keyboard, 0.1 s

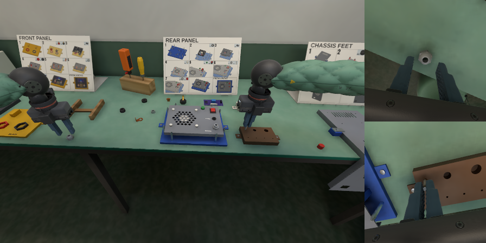R 264 415 458, 0 100 0, 100 0 -5, 5. L -457 425 424, 0 100 0, 98 0 20, 36. Base. Head 3 41. Camera 469, 0 66 75, 100 0 0

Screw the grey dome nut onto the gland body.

R> a3 r10 w1
